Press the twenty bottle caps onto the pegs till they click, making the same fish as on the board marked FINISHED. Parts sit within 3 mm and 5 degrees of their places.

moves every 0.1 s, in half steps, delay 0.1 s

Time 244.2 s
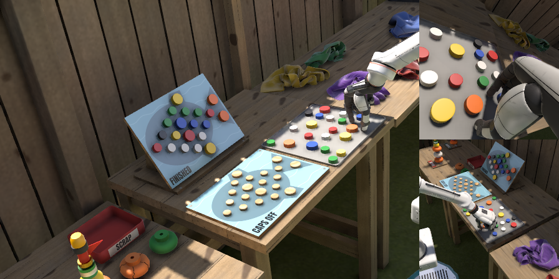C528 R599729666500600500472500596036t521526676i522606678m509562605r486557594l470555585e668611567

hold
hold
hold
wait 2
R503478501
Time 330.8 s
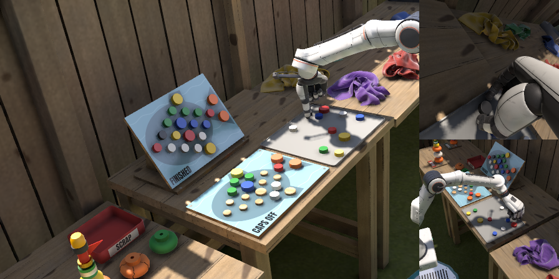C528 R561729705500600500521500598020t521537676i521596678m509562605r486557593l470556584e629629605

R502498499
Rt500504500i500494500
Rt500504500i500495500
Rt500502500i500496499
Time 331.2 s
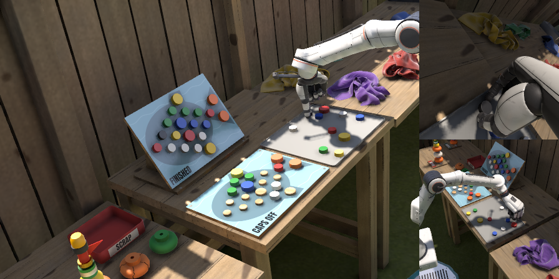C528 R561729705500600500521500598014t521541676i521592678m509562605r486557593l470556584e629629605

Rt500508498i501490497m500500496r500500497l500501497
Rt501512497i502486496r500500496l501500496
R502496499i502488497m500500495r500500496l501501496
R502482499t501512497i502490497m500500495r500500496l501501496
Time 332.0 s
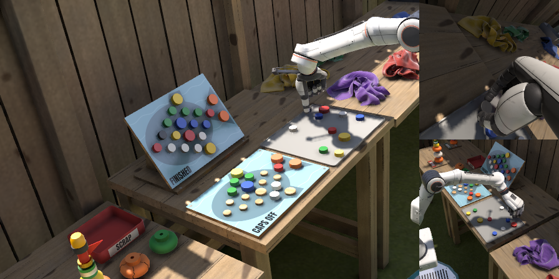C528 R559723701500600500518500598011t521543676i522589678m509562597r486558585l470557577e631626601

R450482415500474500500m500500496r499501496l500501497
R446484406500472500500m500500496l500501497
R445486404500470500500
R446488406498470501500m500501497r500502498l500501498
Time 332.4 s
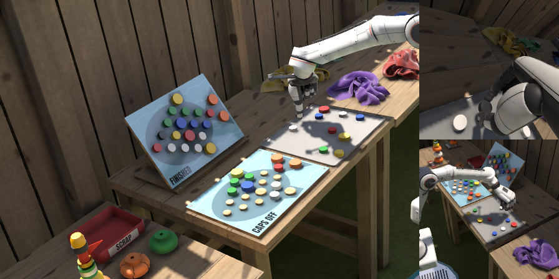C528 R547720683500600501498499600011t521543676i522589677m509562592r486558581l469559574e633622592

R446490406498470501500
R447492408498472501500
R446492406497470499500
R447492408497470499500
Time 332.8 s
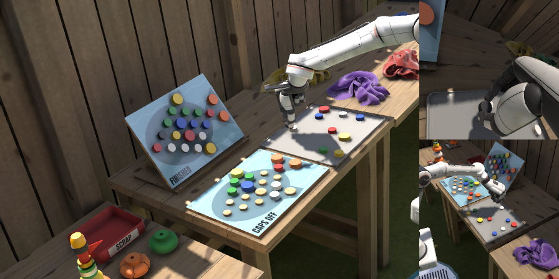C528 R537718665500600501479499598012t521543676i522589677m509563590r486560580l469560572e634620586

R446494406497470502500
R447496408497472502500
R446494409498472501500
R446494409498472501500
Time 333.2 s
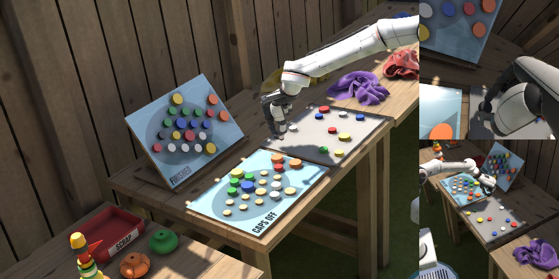C528 R523717643501600501456499590012t521543676i522589677m509563589r486560580l469560572e633619580

R446496406498470501500
R447498408497470502500
R446498406497470502500
R447498408498472501500
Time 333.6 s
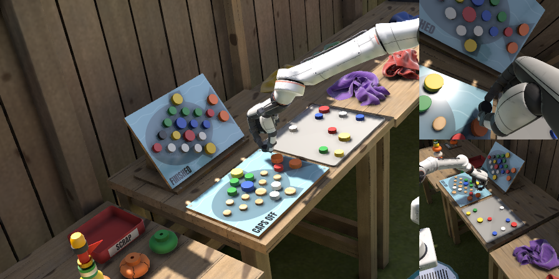C528 R512717625501600501439500579012t521543676i522589677m509563589r486560580l469560572e631619577

R447498408498472501500t502512497i501490498m500501499r499501499
R446500409497472502500
R445502407497470502500
R445502407498470501500
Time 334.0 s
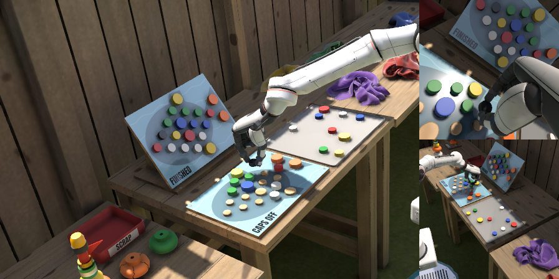C528 R499717602501600501422500563012t522544676i522590678m509564589r485561579l469560572e625622572

R446502406498470501500t501510498i501489497
R447504408497472502500
R447506410498472504500t501509498i501490497
R454506425499476503500t501508498i501491498
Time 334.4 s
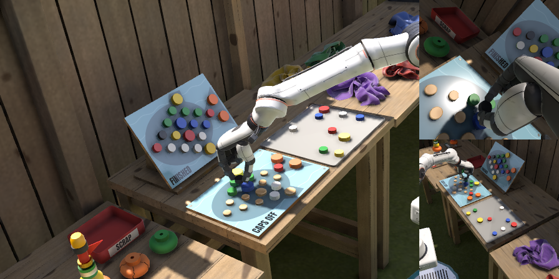C528 R487718582501600501410501544012t522544676i522590678m510564588r485561579l469560572e617627568

R466504443498482501500t501507498i501493498
R483502468497490502500
R495500489t501506498i501493498
Rt500507498i501492498
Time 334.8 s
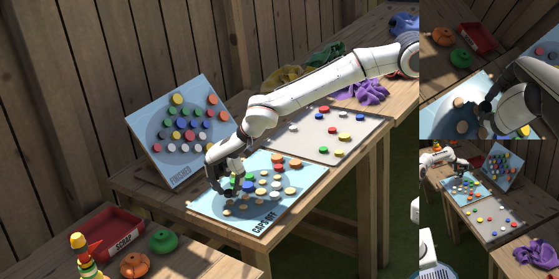C528 R480719572501600501406500534012t522544676i522590678m510564588r485561579l469560572e613629567

Rt501510497i502490497
Rt501511497i502489497
Rt501512497
hold
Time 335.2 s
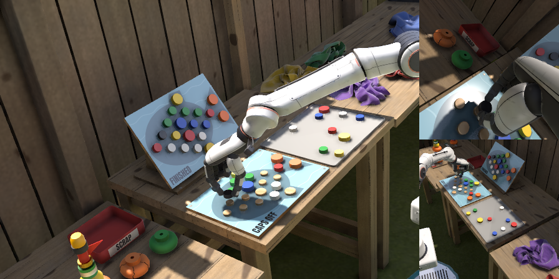C528 R480720572500600500406500534012t522544676i522589678m510564588r485561579l469560572e614629567

R502496503
hold
hold
hold
R503514498
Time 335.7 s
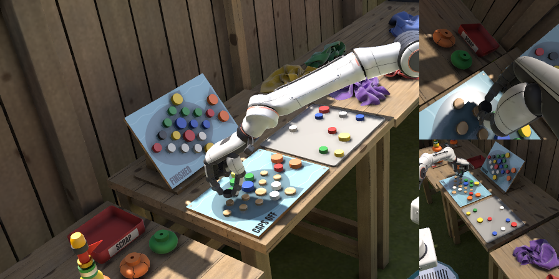C528 R480719572500600500406500534012t522544676i522589678m510564588r485561579l469560572e614629567

R503530498
R503536498
R502528499
R502514499
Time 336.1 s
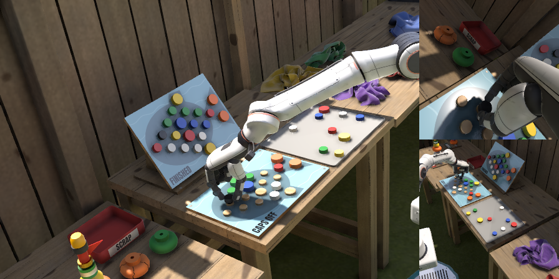C528 R480725572500600500406500534012t522544676i522589678m510564588r485561579l469560572e612630567

R503504501
hold
hold
R503498501t500509498i501492498
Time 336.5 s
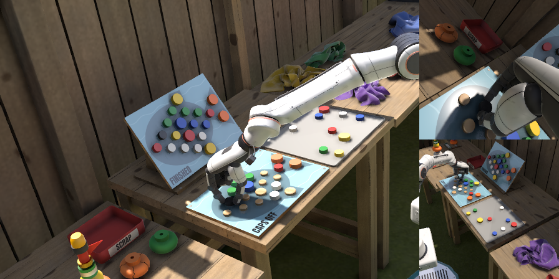C528 R480727572500600500406500534013t522543676i522590678m510564588r485561579l469560572e612631567

Rt500503499i500497499
Rt500499500i500501500
R502496499t500499500i500501500
Rt500498500i500502500
R501494502t500498500i500502500
R501480502t500496500i500503500
R505464504t500497500
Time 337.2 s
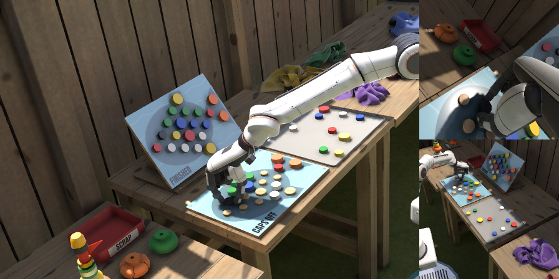C528 R480726572500600500406500534016t522541676i522593678m510564588r485561579l469560572e612631567

R518466527500506500500i500502500m500498506r500500504l501497503
R535478556500514500500t500499500m500497510r501498505l500498504
R548488578500520500500t499499500i499501500m499498512r501497510l500497508
R554488591500522500500m499500510l500499505
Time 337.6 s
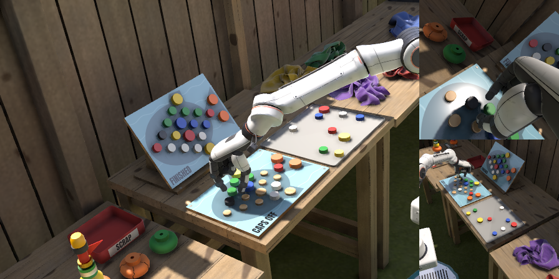C528 R485720580499600500408499540019t522538676i522595678m510561596r486559584l469557575e616627568

R558490596502524499500r500500505
R558492596502524499500m500500503r500500503l501500502
R557494595501524497500m500500503r500500503l501500502
R559496598501524497500l501500502
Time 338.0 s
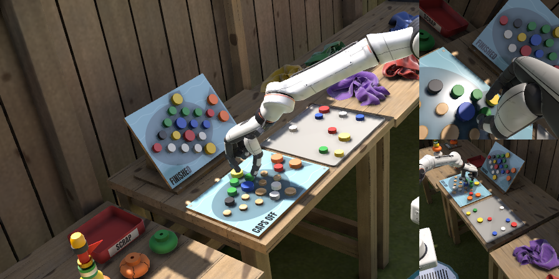C528 R497719600499600500417499555020t521538676i521596678m509561603r486558591l469556581e624622573

R558496596502522499500r500499502l500500502
R558496596502524499500l500500502
R557498595502524499500
R557498595502524499500l501499502
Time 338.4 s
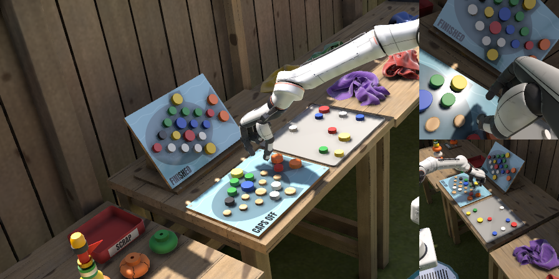C528 R510719623499600499429500571020t521538676i521596678m509561605r486557593l469556583e632619578

R559500598502524499500
R558500596502524499500
R558502596502524499500
R557502595503522498500
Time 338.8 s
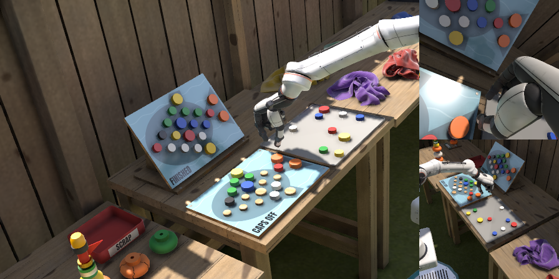C528 R521719642499600499441500581020t521538676i521596678m509561605r486557593l470555585e634618581

R558506596503524498500
R558508596502524499500
R557508595502524499500
R555510593502524499500i501500500
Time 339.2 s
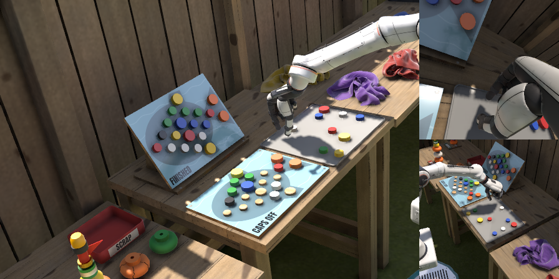C528 R533721662500600499456501590020t521538676i521596678m509561605r486557593l470555585e636619586

R547514577502520499500m499501500
R536512557503514501500
R520506530503508501500i499500500m500501500
hold
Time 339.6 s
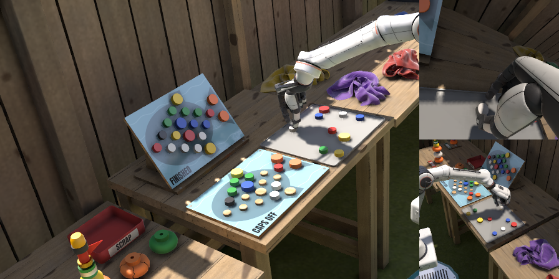C528 R542724678499600499469501595020t521538676i522596678m508562605r486557593l470555585e635621591

Ri499500500
hold
hold
hold
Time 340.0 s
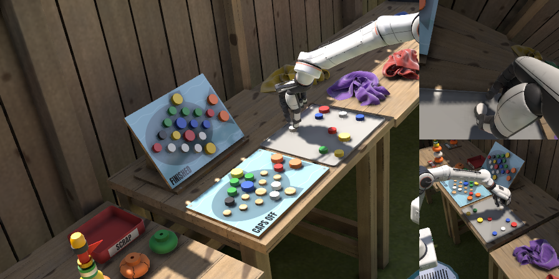C528 R542724678500600500469500595020t521538676i522597678m509562605r486557593l470555585e635621591

hold
R502498499
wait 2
R502512499
R502524499
R502526499
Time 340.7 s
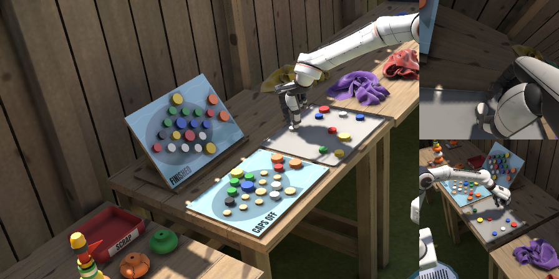C528 R542726677500600500469500595020t521538676i522597678m509562605r486557593l470555585e635621592

R502516499
R503508498
hold
hold
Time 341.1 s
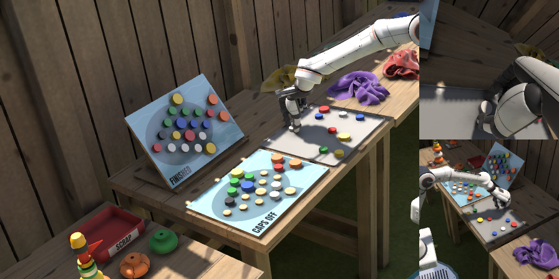C528 R542729677499600500469500595020t521538676i522597678m509562605r486557593l470555585e634622592

Ri500499500
Rt500499501
Rt500501501i500497500
R503500501t500504500i500495500
R503498501t500505500i500495500
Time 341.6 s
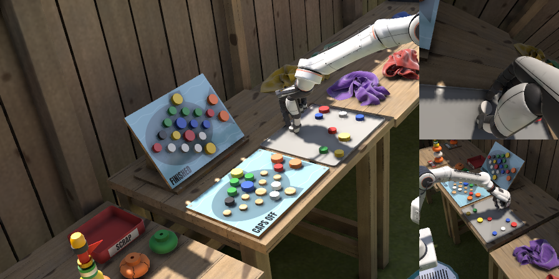C528 R542729677499600500469500595020t521538677i522595678m509562605r486557593l470555585e634622592

Rt500506500i500495500
Rt500503499i500497499
Rt500506498i500492498m500500497r499501498l500501498
Rt501511497i501488497m500499495r500500496l501500496
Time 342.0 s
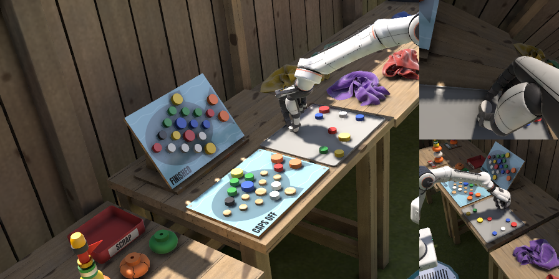C528 R542729677500600500469500595013t521542677i522591678m509562605r486557593l470555585e634622592

Rt501512497i501488497m500500495r500500496l501501496
R504494499m500500495r500500496l501501496
R504480499t501512497m500500496r500500496l501501496
R501464494500498500500m500500496r500500496
